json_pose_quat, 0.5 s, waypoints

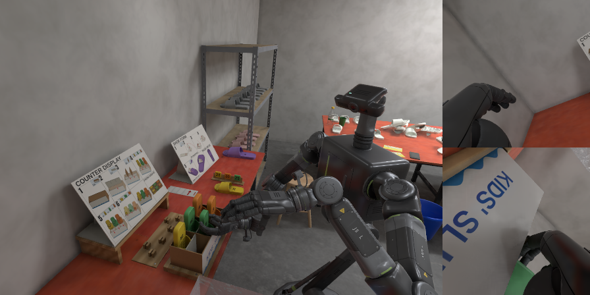R 582 -96 151, 80 -59 10, 59 81 3, 54, tips 14 13 124, 24 82 125, 6 82 126, -10 37 59, -22 42 51. L 531 256 425, 57 -6 -82, -82 9 -57, 96, tips 15 12 123, 21 -106 124, 4 -106 125, -13 -107 122, -28 -104 102. Base. Camera 693 761 867, -18 -90 -40, -98 19 2
{"right": {"position": [0.582, -0.096, 0.151], "rotation": [0.708, 0.216, 0.635, -0.221], "gripper": 0.054, "thumb": [0.014, 0.013, 0.124], "index": [0.024, 0.082, 0.125], "middle": [0.006, 0.082, 0.126], "ring": [-0.010, 0.037, 0.059], "little": [-0.022, 0.042, 0.051]}, "left": {"position": [0.531, 0.256, 0.425], "rotation": [0.201, -0.638, 0.709, -0.223], "gripper": 0.096, "thumb": [0.015, 0.012, 0.123], "index": [0.021, -0.106, 0.124], "middle": [0.004, -0.106, 0.125], "ring": [-0.013, -0.107, 0.122], "little": [-0.028, -0.104, 0.102]}, "base": [0.000, 0.000, 0.000]}

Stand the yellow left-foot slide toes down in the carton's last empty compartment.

{"right": {"position": [0.582, -0.096, 0.152], "gripper": 0.076, "thumb": [0.015, 0.001, 0.124], "index": [0.024, 0.092, 0.125], "middle": [0.007, 0.093, 0.125], "ring": [-0.010, 0.040, 0.066], "little": [-0.021, 0.039, 0.058]}, "left": {"rotation": [0.202, -0.638, 0.709, -0.223]}}
